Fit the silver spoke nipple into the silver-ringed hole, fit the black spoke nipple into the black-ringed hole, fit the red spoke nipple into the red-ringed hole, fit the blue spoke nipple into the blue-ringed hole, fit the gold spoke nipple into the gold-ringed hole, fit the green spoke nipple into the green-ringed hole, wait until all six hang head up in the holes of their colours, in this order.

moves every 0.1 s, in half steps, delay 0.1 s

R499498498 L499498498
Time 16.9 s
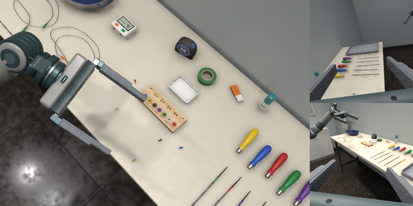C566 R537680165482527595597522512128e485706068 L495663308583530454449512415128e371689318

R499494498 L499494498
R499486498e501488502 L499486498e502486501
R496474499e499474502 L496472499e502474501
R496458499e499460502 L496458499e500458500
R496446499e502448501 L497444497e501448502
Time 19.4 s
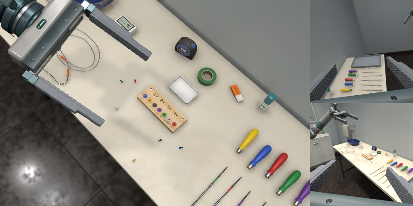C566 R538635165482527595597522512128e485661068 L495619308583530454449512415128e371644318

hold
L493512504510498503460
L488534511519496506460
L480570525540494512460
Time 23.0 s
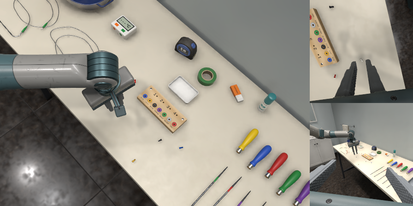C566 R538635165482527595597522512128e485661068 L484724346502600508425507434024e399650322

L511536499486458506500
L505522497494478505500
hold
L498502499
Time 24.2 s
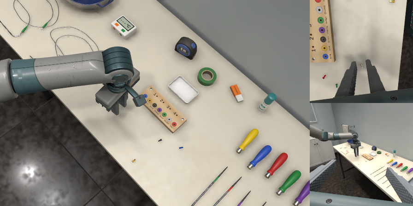C566 R538635165482527595597522512128e485661068 L485729346498600502438500421024e406653320

hold
hold
L499508498500498500497
L499520498500498500496
L499526498
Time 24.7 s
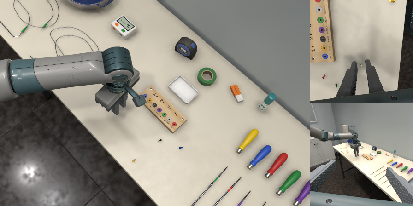C566 R537635165482527595597522512128e485661068 L485730346497600502439500421020e406654319

L498524499501498498497
L498518499
L498514499501500498497
hold
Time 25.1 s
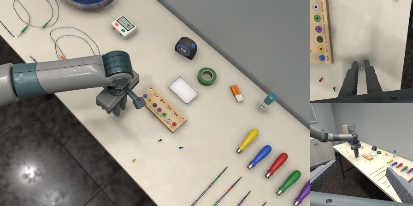C566 R538635165482527595597522512128e485661068 L485734346498600502440500420014e406656318

hold
L499500498500500500500
L499498498500500500497
L499498498500500500496
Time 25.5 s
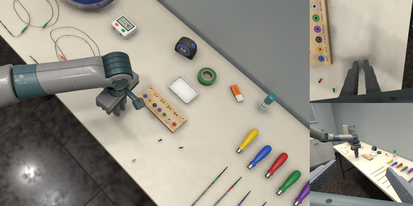C566 R537635165482527595597522512128e485661068 L485734346498600502439500421011e406656318

hold
L498498499500500500497
hold
hold
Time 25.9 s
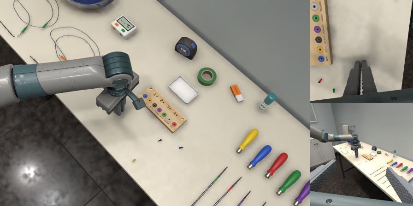C566 R538635165482527595597522512128e485661068 L485734346498600501439500421005e406656318

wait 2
L507488498503490497500
L516476494505478491500
L538460490514454475500
L556450487519432456500
L573448484523418438500
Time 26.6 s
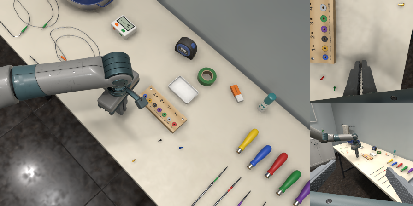C566 R538635165482527595597522512128e485661068 L488732346502600504448505415005e405657317

L582450485522416427500e452594423
L582458485516426424500
L579464486514438425500e483622380
L577472487511446426500e507640342
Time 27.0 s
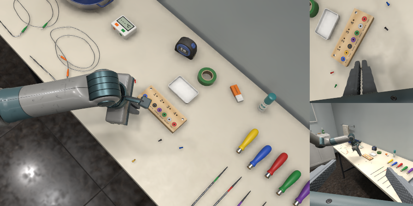C566 R537635165482527595597522512128e485661068 L502724344535590525500527404005e396675303

L577478487509452421500e527648304
L575484485508456415500e542638279
L573494486508460411500e546616274
L567502484509466407500e559590273
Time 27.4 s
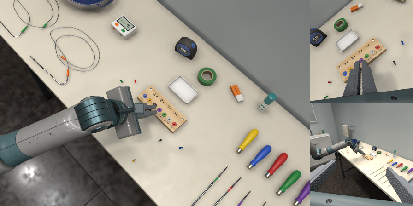C566 R538635165482527595597522512128e485661068 L515721342561568541537522410005e401697272

L556510487511474414500e557562308
L541516487513482422500e541536360
L526518491511488441500e521518423
L514518496509492461500
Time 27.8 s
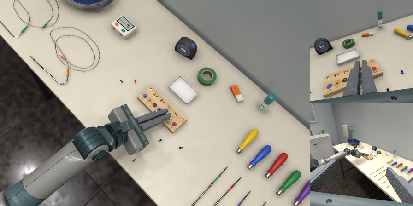C566 R538635165482527595597522512128e485661068 L524723340578533552554505416005e408705247

L504512501506494479500
hold
hold
hold
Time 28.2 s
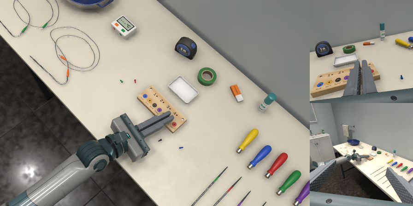C566 R537635165482527595597522512128e485661068 L525725340580521556557500418005e408705246

hold
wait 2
L499502498
L499506498e507500498
L501508498e507500496
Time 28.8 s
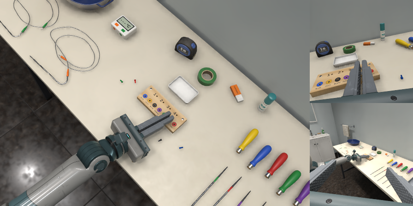C566 R537635165482527595597522512128e485661068 L526725340580521556557500418005e408705246

L500506500e510500495
L498504499e511500493
L499502498e511502491
L498502499e511502493
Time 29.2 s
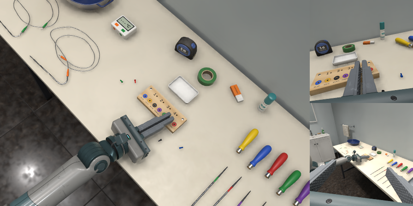C566 R538635165482527595597522512128e485661068 L526727340580521556557500418005e409705245

L498502501e507502496
L498504501e507500498
L498504499e507500498
Le505500497
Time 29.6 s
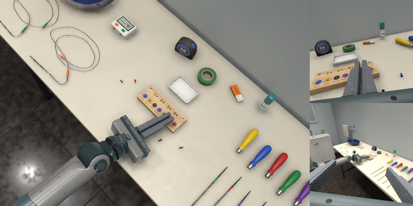C566 R537635165482527595597522512128e485661068 L526727340580521556557500418005e409705245

hold
hold
L498496499
L498490499
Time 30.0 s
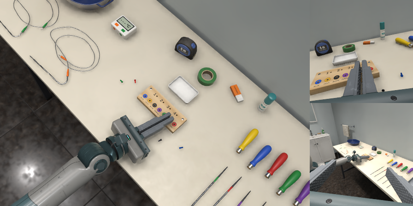C566 R537635165482527595597522512128e485661068 L526727340580521556557500418005e409705244

hold
L498492499
L498498499
L496502499
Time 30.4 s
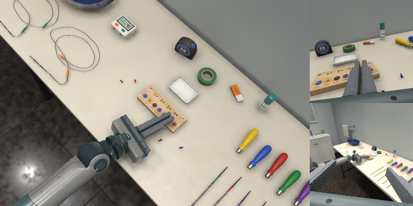C566 R538635165482527595597522512128e485661068 L526726340580521556557500418005e410705244

L499502498
L499502498
L501500498
L499500502
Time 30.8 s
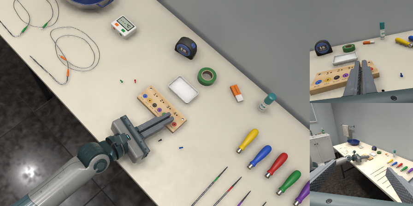C566 R537635165482527595597522512128e485661068 L526727340580521556557500418005e410705244

hold
L495500503
L494500498
hold
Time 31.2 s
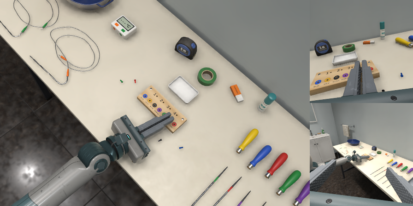C566 R538635165482527595597522512128e485661068 L526727340580521556557500418005e410705244

L499500498
hold
L501502498
hold
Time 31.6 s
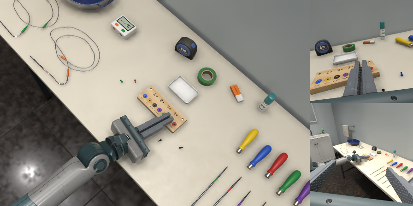C566 R537635165482527595597522512128e485661068 L525727340580521556557500418005e409705244

hold
hold
hold
L498498499
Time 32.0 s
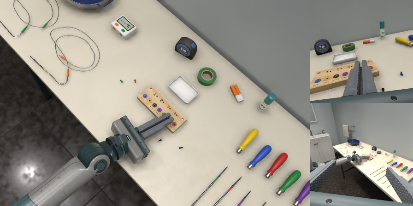C566 R538635165482527595597522512128e485661068 L526728340580521556557500418005e409705244

L498498499501500498509
hold
hold
L498498499
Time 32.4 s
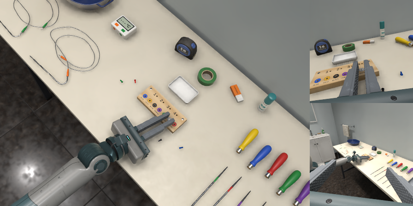C566 R538635165482527595597522512128e485661068 L526728340580521556557500418014e409705245

hold
hold
L499488496496500507500
L498478493492502514500
L498472487483502530500e576500447
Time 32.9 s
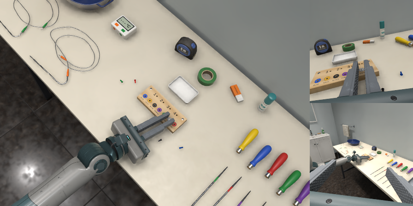C566 R537635165482527595597522512128e485661068 L526726339580524555557500418014e411705242

L492472483474502545500e597494456
L489474480467500557510e614486480
L484480477460500565500e619478512
L479486471456498572500e627466542
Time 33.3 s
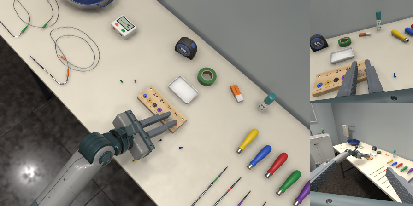C566 R538635165482527595597522512128e485661068 L526723336573548549555502416024e422705238

L477492466451500580500e661446548
L476498462448502585500e696420541
L478508456445504588500e719394536
L480516454443506587500e708378538
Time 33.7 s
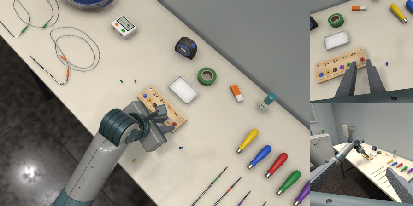C566 R537635165482527595597522512128e485661068 L522723331540587528553503415024e454694244

L484522456448506578500e672376545
L487520465455506566500e628390546
L490518476469504547500e583420537
L494514486483504530500e549448525
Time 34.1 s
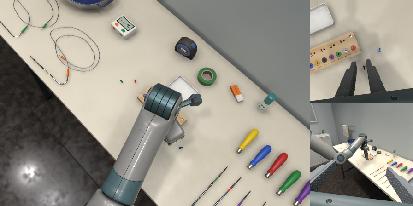C566 R538635165482527595597522512128e485661068 L521727325504600503550500413024e477677251

Le526474512
L497502495
hold
hold
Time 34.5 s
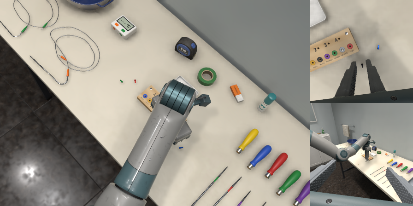C566 R538635165482527595597522512128e485661068 L520729324497600499549501413024e480674252

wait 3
L498500499
L500500500
hold
hold
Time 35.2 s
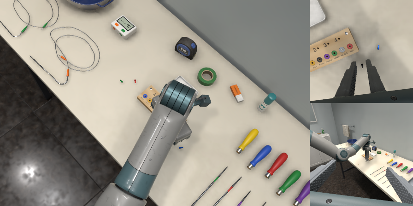C566 R538635165482527595597522512128e485661068 L520729324497600499549501413024e480674252

hold
L499508498498500499497
L499520498e506494495
L497526497500498500500e509492492
L499524498e512492489
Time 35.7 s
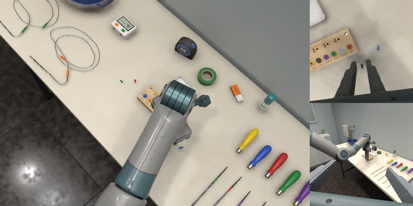C566 R537635165482527595597522512128e485661068 L521731324498600498549500413024e480674252

L499518498e507494492
L499514498500500500497
hold
L498502499501500498497
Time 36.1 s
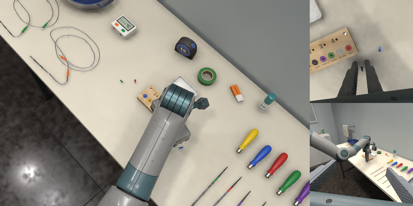C566 R538635165482527595597522512128e484661068 L521734324497600499549500413018e481673251

hold
L498500499500500500497
hold
L498500499500500500497
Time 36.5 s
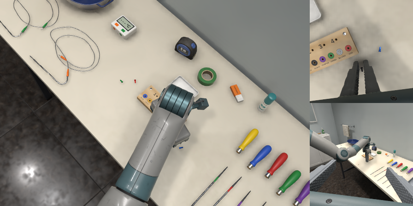C566 R537635165482527595597522512128e484661068 L521735324498600499549500413013e481673251

hold
L498500499500500500497
hold
hold
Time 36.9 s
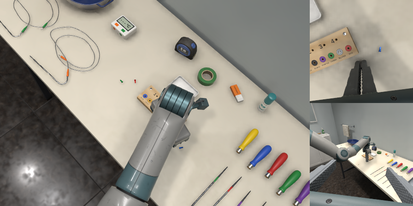C566 R537635165482527595597522512128e484661068 L521735324498600499549500413005e481673251

hold
L496488505504500493500
L494474513511500484508
L491456531526498462500
L488444549538496442500
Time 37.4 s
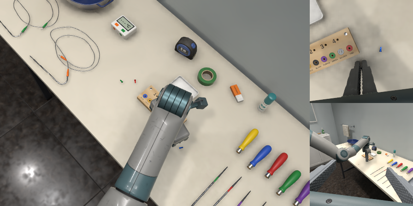C566 R538635165482527595597522512128e485661068 L520733326503600502549500413005e479675248

L483442564549496427500
L480444575555496418500
L478454581557496415500e409576435
L478464581557496415500
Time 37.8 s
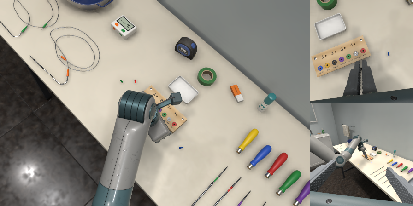C566 R537635165482527595597522512128e485661068 L519725335540588527552502414005e470686236

L478478573554496418500
L479488563550496423500e401558467
L481500551546496430500e406548479
L482510539540496437500
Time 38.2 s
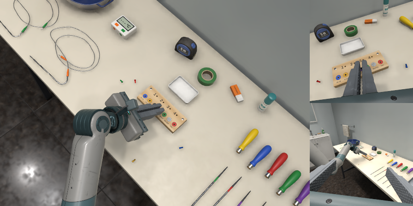C566 R537635165482527595597522512128e485661068 L517722345568557545553504415005e457694232

L483516530531496451500
L483520522521496464500
L487516515513496479500
hold
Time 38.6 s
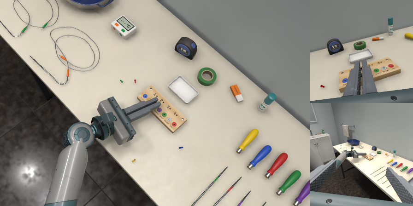C566 R537635165482527595597522512128e485661068 L515724351580524555556504417005e443700232

hold
hold
hold
L498500499500500500490
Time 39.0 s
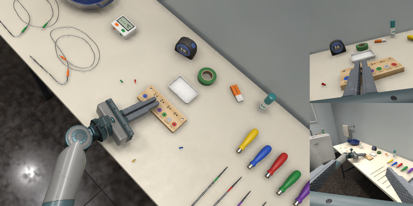C566 R538635165482527595597522512128e485661068 L514725352580520556556504418005e442700232

L498502499
L499506498
L499506498
L499506498
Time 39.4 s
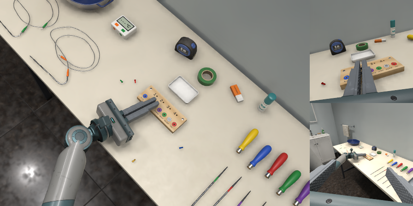C566 R537635165482527595597522512128e485661068 L514726352580520556556504418005e442700232

L499504498
L499504498
L496502499
L496504501
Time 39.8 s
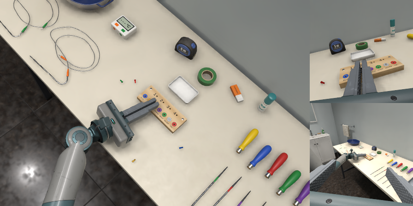C566 R537635165482527595597522512128e485661068 L514727351580520556557504418005e442700232

hold
L498506499
hold
hold
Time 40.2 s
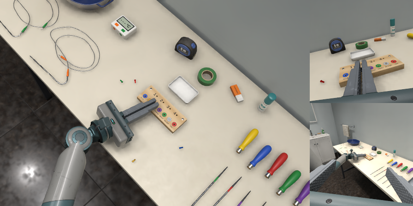C566 R538635165482527595597522512128e485661068 L514728352580520556556504418005e442701232

hold
hold
L498500499500500500515
L498500499500500500509
hold
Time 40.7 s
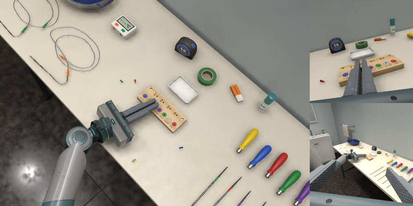C566 R538635165482527595597522512128e485661068 L514728352580521556556504418020e442701232

hold
hold
hold
L495488503496500505500
L494476507494502515500
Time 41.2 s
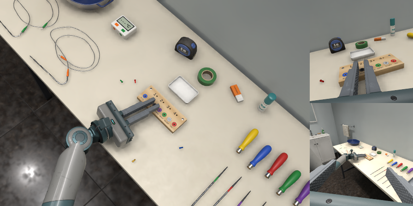C566 R538635165482527595597522512128e485661068 L514728352580521556556504418014e442701232

L493468510494506534500e500500523
L490466514494512555510e503496545
L484468518501522575500e502492571
L478470525509532588500
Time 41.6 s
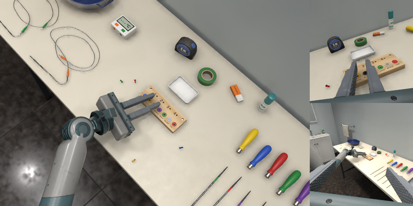C566 R537635165482527595597522512128e485661068 L513723353576542550549515414024e442700237

L474476530520544594500
L472480531527558593500
L473484529530570588500
L473488528531580584500
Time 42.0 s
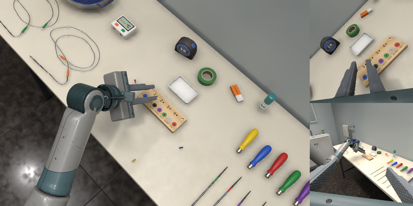C566 R538635165482527595597522512128e485661068 L511720357561569540515539409024e440698252

L474490526531590578500
L476492526531598572500
L478494525529604565500
L479498523526606560500
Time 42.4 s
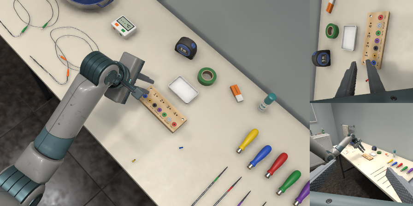C566 R537635165482527595597522512128e485661068 L507719363541587526445547431024e429689282

L479500521523610555500
L479500521521612550500
L479500521519616543500
L480500519516618538500
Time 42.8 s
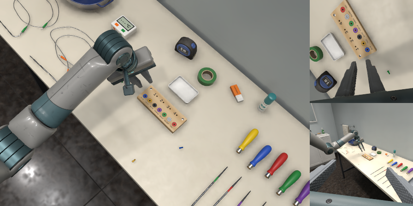C566 R538635165482527595597522512128e485661068 L504719366529594518408532476024e425680296

L482502518515620536500
L482504518511620533500
L484504518510622528500
L485506516509622526500
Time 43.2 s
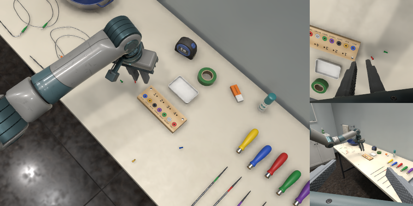C566 R537635165482527595597522512128e485661068 L502721369517598509413510549024e424664311

L485506514508624521500
L485506514505624518500
L485506514504624516500
L486508513504624514500
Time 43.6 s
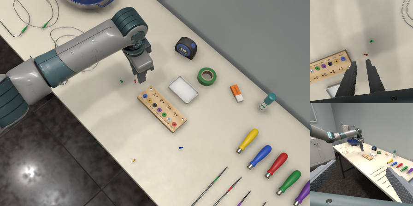C566 R538635165482527595597522512128e485661068 L500722372509600503464501593024e426655317

L488508513503626511500
L488510511502626509500
L489510509502626507500
L489510507501626504500
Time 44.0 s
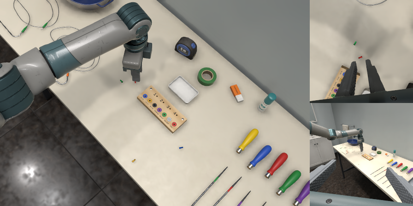C566 R538635165482527595597522512128e485661068 L498724374504600500524499597024e429650319

L491510508501626504500
L492512506499626504500
L492510506499620502500
L494510505500610500500
